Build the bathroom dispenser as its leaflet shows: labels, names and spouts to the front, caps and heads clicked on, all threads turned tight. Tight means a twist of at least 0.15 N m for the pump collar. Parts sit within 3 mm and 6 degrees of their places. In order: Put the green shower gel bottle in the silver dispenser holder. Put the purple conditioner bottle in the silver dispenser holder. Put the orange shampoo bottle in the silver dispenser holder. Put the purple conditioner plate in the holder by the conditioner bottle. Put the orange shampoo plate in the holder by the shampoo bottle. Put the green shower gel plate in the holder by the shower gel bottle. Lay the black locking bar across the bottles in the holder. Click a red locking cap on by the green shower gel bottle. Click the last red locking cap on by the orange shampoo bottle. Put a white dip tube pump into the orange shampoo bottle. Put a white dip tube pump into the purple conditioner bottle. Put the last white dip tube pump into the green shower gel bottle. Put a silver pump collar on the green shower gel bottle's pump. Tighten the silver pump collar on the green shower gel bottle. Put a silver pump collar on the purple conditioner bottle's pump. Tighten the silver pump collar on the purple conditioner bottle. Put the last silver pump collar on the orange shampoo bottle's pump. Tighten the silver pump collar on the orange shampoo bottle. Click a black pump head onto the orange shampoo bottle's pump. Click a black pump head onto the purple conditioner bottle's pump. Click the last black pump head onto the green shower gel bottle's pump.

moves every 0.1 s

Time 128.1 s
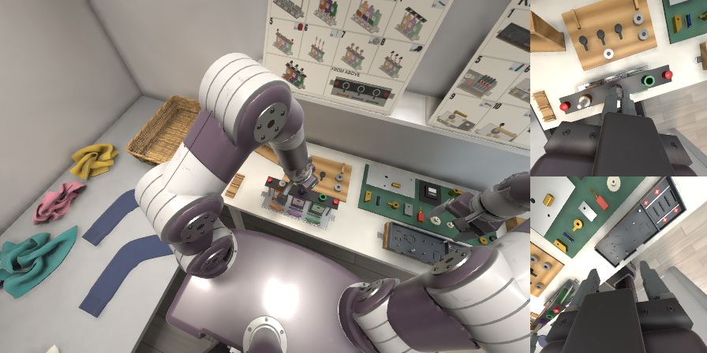C559 R632653301500600501560501420074e593546272 L533660338525594522567500426010e495544304

L499514499
L499513499
L498512499
hold
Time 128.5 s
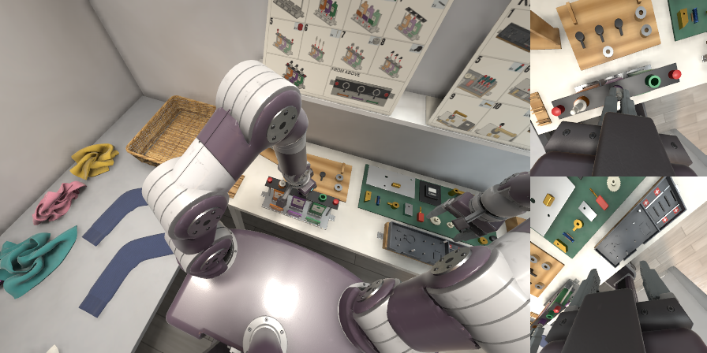C559 R632653301500600501560501420074e593546272 L533666337525594522567500426010e499548307

L498501499
hold
L499500499
L499500499500500500515
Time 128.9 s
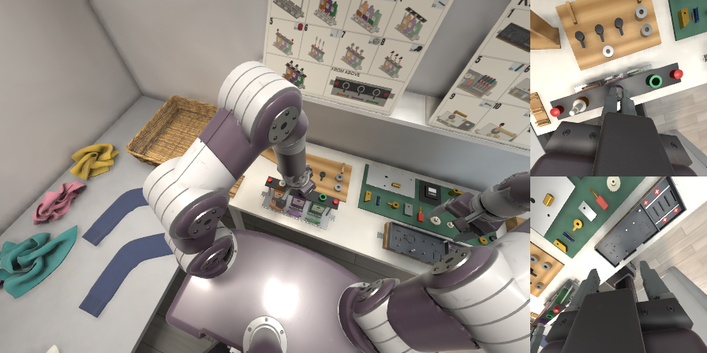C559 R632653301500600501560501420074e593546272 L533666338525594523567500426010e499548307

hold
hold
hold
hold
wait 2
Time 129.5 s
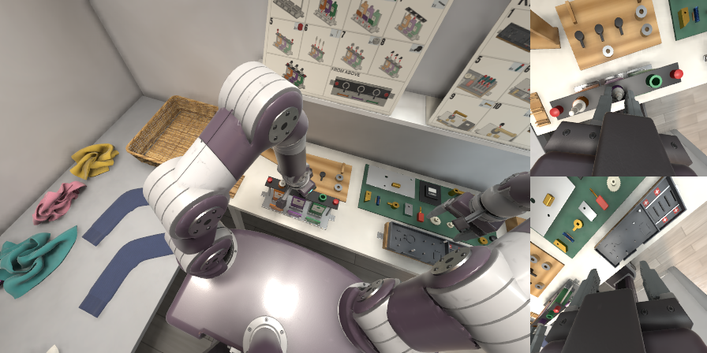C559 R632653301500600501560501420074e593546272 L533667337525594523567500426025e499548307

Re500499500 L499499500e497502498
Re500499500 Le495503496
L499496499
L499488499
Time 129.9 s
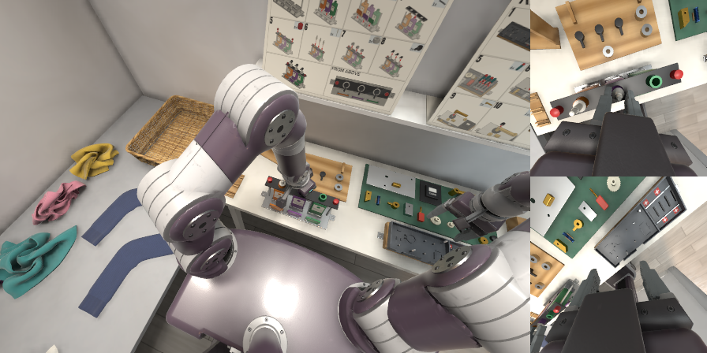C559 R632652301500600501560501420074e593546272 L533666337525594523567500426025e498548306

Re500499500 L497479502e485489488
L496469506
L491471515500498500500
L483484531501492500500
